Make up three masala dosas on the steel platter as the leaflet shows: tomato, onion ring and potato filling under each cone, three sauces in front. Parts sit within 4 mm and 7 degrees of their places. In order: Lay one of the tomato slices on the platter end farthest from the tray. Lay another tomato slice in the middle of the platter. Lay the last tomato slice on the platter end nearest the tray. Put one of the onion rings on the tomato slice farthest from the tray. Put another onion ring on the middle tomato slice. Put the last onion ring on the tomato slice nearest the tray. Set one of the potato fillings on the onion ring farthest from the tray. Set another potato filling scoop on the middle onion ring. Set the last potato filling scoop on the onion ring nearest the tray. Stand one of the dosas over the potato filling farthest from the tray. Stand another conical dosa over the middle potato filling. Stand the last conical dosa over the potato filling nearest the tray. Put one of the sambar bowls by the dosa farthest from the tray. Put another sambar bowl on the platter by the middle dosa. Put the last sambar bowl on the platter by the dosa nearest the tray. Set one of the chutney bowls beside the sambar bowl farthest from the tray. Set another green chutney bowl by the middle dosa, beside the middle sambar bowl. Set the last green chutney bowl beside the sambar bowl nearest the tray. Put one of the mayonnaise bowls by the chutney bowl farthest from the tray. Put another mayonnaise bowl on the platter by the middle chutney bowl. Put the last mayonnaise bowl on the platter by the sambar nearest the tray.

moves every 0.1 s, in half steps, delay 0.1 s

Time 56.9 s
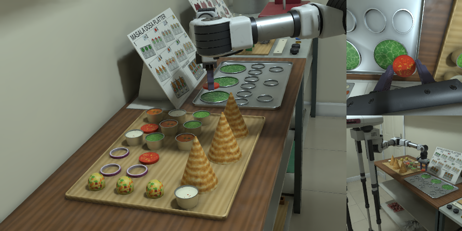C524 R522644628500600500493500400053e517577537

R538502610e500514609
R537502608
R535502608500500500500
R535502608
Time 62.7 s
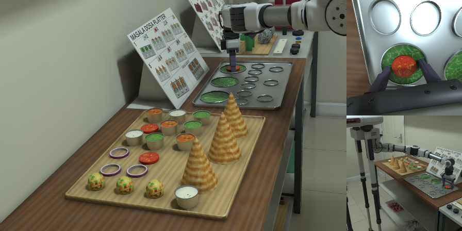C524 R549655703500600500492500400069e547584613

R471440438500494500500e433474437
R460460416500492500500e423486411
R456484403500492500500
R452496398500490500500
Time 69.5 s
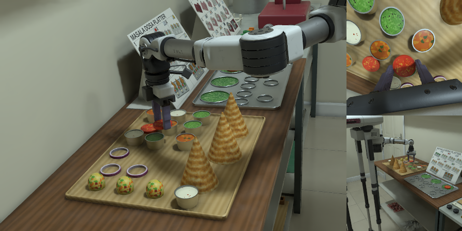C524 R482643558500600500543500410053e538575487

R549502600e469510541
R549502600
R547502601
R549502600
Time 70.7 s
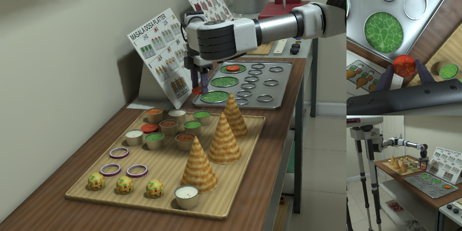C524 R513645620500600499543499410053e518579530

R547500601
R549500598
R549502598
R549502598
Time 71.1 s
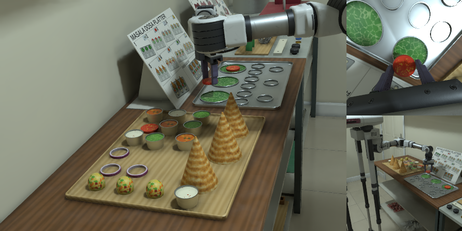C524 R523645641500600499543499410053e517579551

R548502596
R544504591
R540510584e521514583
R533524567
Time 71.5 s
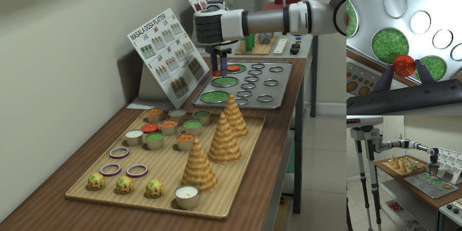C524 R533646660500600500543500410053e521580571

R525540549
R513546529
R507544515
R502536506
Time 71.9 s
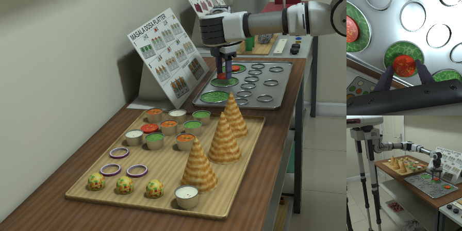C524 R536654668500600500543500410053e524585578

R501526502
R500514500
hold
hold
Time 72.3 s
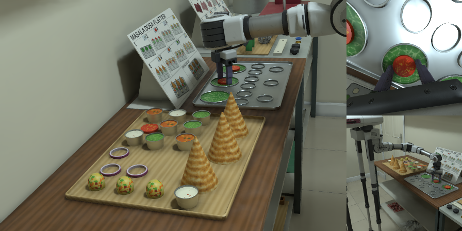C524 R536658668500600500543500410053e524587579

R499500498500500500516
hold
hold
hold
hold
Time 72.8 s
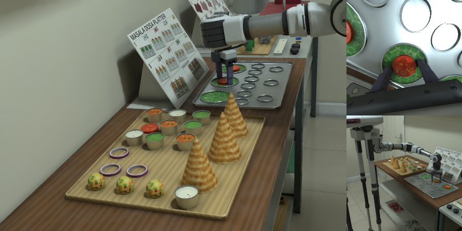C524 R536658668500600500543500410069e524587579

hold
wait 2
R499476498500498500500
R498452492500496500500
R493436462500488500500
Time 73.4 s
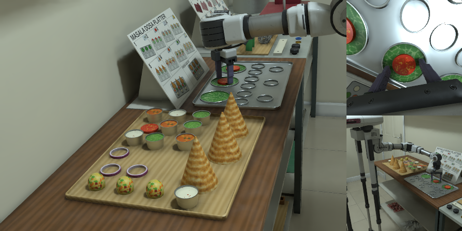C524 R536653667500600500544500410069e523584578

R489440430500478500500
R485462404500470500500
R482486393500466500500
R476502388499464498500e484506386
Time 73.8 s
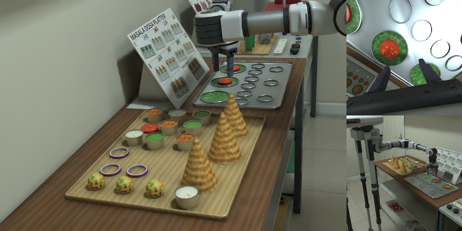C524 R533645649499600500561501421069e518580560

R472502387499464498500e492508383
R466502389500464500500e499504387
R460502391500464500500e507500385
R453502395499464498500e514502393
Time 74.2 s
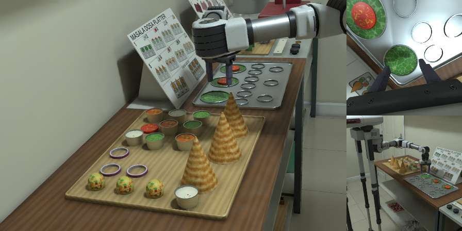C524 R526645626499600501579501439069e518581535

R446502399499466498500
R437502404498466501500
R429500411498464501500
R421502418500464500500
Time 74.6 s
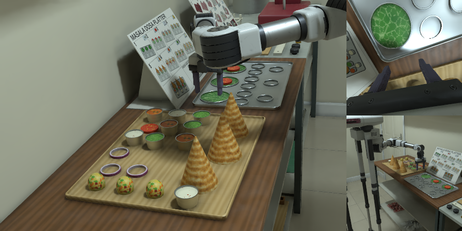C524 R514645606500600500592500461069e522580515

R414502424500464500500
R408502430500464500500
R404500437498464501500
R401500442498466501500
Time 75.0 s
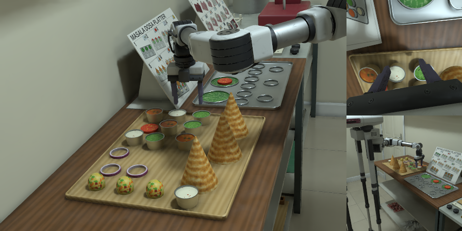C524 R495646591500600500599500487069e526579506

R400502447500466500500
R402502453500466500500e499510504
R410502458500468500500
R430502469500476500500
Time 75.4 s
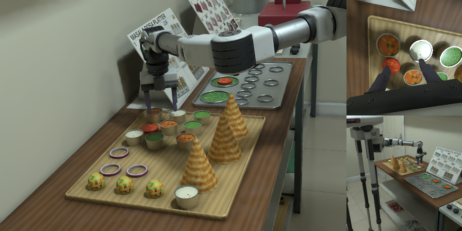C524 R474646581501600500599499511069e526580507

R451502477498484501500
R476502489499492502500
hold
R500500500
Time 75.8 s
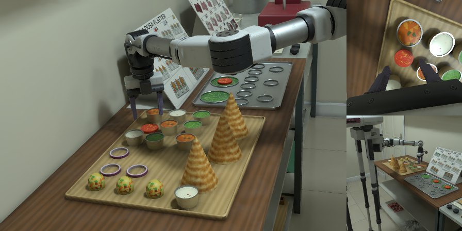C524 R468646578500600500598500519069e525580508

hold
hold
hold
R499516502500500500497
R499534502500500500496
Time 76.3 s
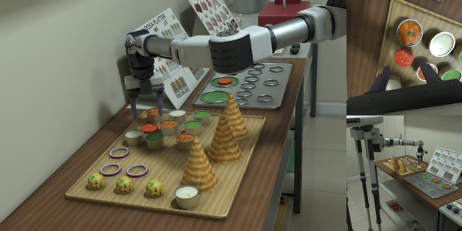C524 R467647578500600500598500519069e525581508

R501546502
R500546500
R500536500
R500526500500500500497
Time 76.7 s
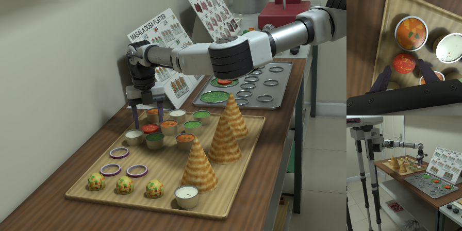C524 R467656578500600500598500519065e525585509

R500514500
R500506500500500500497
hold
R500498500500500500497
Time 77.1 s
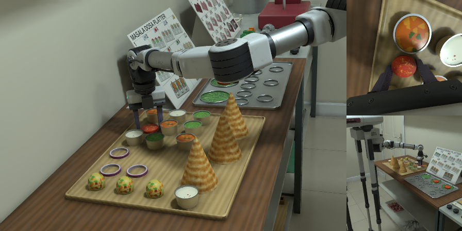C524 R467658578500600500598500519059e525586510

hold
R500498500500500500497
R500500500
hold
R500494500
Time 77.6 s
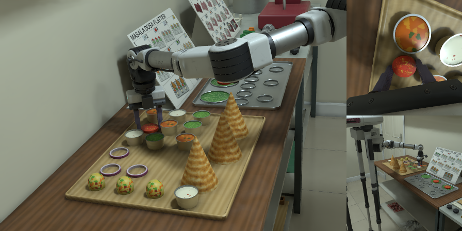C524 R467658578500600500598500519055e525586510

R500480500
R502462499500500500497
R509448501500500500496
R514448506500500500508
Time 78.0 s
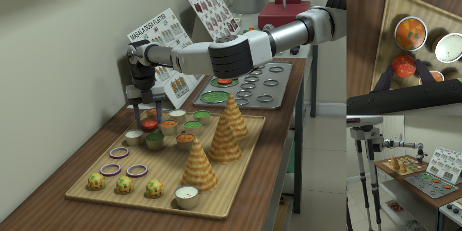C524 R468651578500600500598500519054e525582508

R517460509
R515476508500500500508
hold
hold
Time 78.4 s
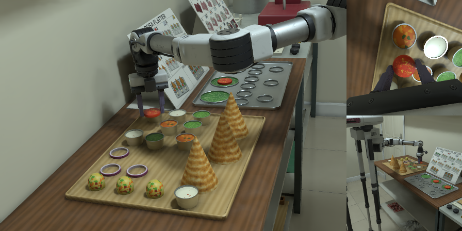C524 R471645580499600500598501519053e526579507

hold
hold
R502500499
hold
hold
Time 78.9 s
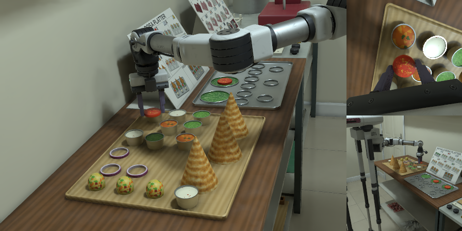C524 R471645580500600500598500519053e526579507

hold
R519496509
R543490518
R570490531
R588494540
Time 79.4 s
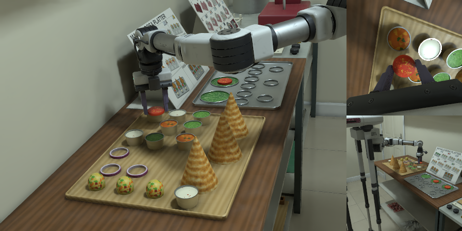C524 R477644582499600500598501519053e526579506

R595498551
R594502555
R590504562501500498500
R584504569e484512536
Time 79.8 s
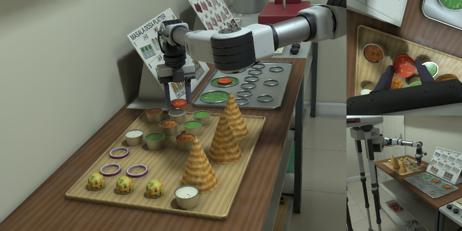C524 R497644593499600499598501519053e525579508

R576502577e480516550
R569502583
R561502590
R555506592
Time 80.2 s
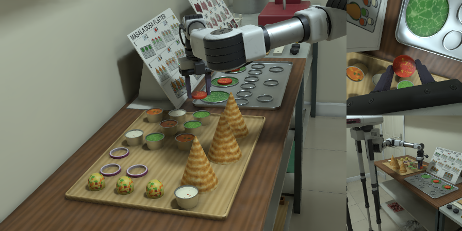C524 R512645609500600500598500519053e521581521

R546506590
R538510583
R529524567
R521540550
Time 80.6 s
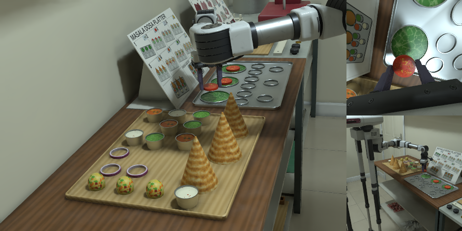C524 R521646627500600499598500519053e518583538

R511546530
R505544515
R502536506
R502526499
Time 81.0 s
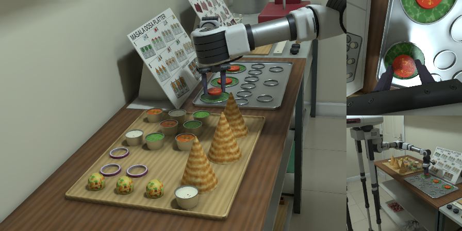C524 R524656633500600500598500519053e518587543

R499514498
hold
hold
hold
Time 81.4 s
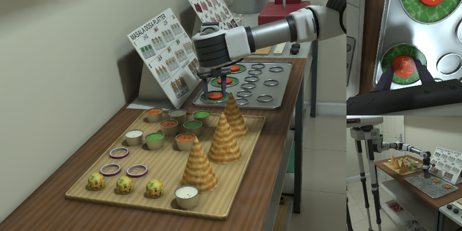C524 R524658632500600500598500519053e518588543

hold
hold
R500498500
hold
hold
hold
R500500500500500500516
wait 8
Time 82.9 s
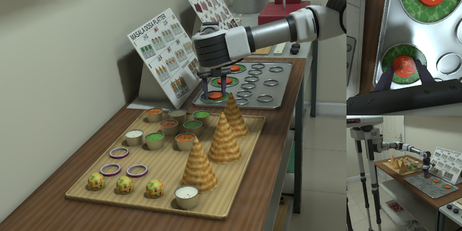C524 R524658632500600500598500519061e518588542

hold
hold
hold
R499476498500500500497
R495452491500500500496
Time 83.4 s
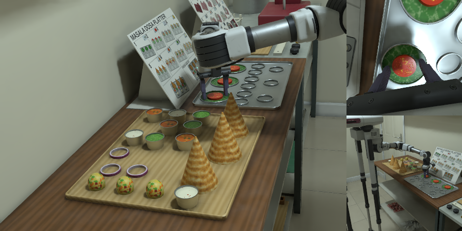C524 R524657632500600500598500519069e518587542

R481436466500498500500e499474461
R469440438500496500500
R455462415500494500500
R448486405500494500500
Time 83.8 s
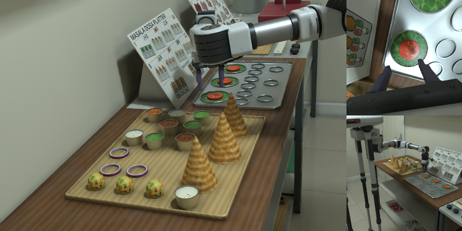C524 R518645621500600500598500521065e518582530

R446500399500494500500
R446502397500494500500
R448502397498494501500
R448502399498494501500e534502421
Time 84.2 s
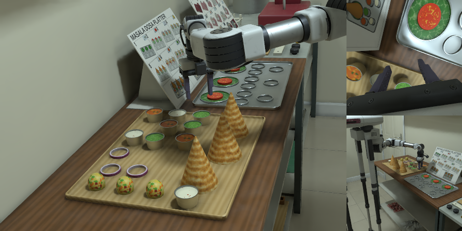C524 R507645600500600500597500525065e524580511

R446502399500492500500
R446502399499492498500
R446500399498494499500
R446500399498494501500
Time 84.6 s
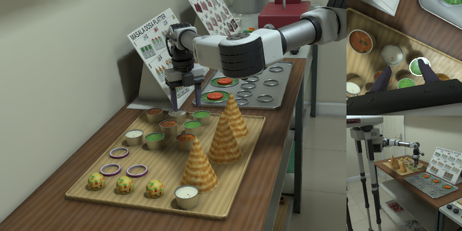C524 R495645579500600500595500530065e532580496

R446502399500494500500
R446502397500494500500
R446502399500494500500
R446500399498492501500e528502468
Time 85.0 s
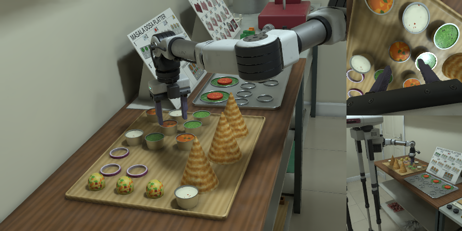C524 R484646558500600501594499534065e539579486

R446500399498492501500
R446502399500494500500
R446502399500494500500
R446502399498494501500
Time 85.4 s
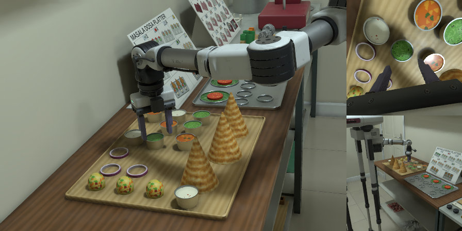C524 R472646537501600501592499539065e544579481

R449500403498494501500
R454502411500494500500
R465500433
R476500455499496502500
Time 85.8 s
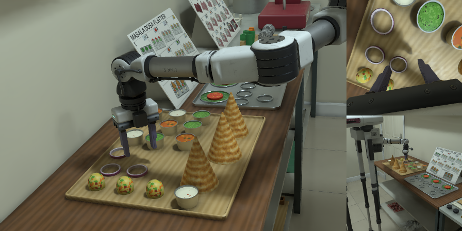C524 R463646519501600501590499543065e545579481

R487500477
hold
hold
hold
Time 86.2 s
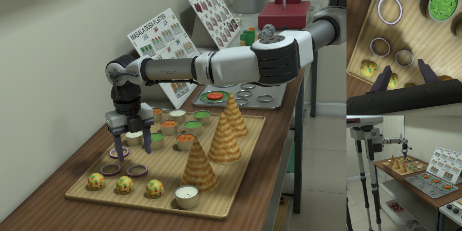C524 R461646516500600500590500544065e545579480

hold
R500516500500500500497
R500534500499500498496
R501546502
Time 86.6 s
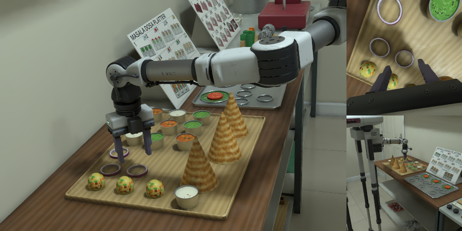C524 R461649516500600500590500544065e544580481

R501546502
R499536498501500502497
R499524498
R500514500500500500497
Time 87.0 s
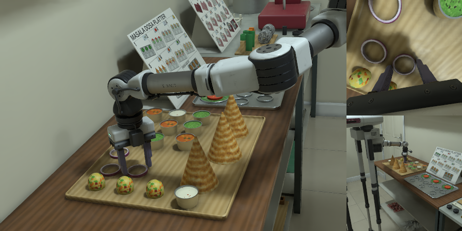C524 R461657516500600500590500544058e544584482

hold
R500500500500500500497
hold
R500496500
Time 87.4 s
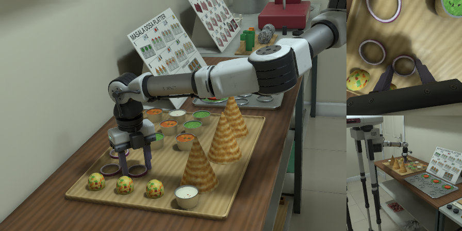C524 R461657516500600500590500544054e544584482

R500484500
R502468501
R508450514e506482492
R513442528500500500497
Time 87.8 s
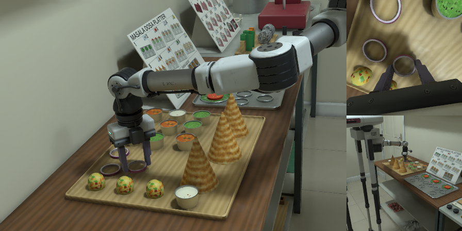C524 R462651517500600500590500544053e545581481

R514454533500500500496
R514474531500500500508
R508490520
hold
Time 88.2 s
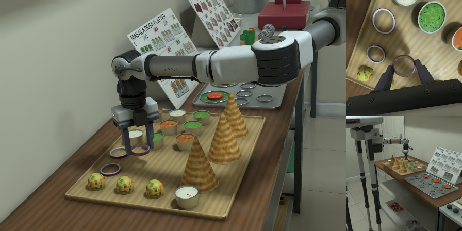C524 R465645523500600500590500544052e545578480

R500500500502500499508
hold
R500500500500500500500
hold
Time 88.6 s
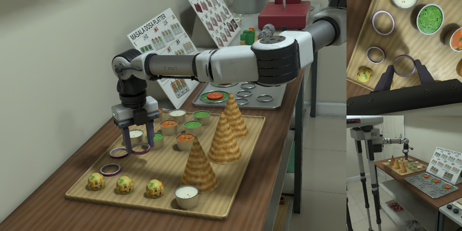C524 R465645523500600500590500544052e545579480

hold
hold
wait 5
R510500520
R520500546
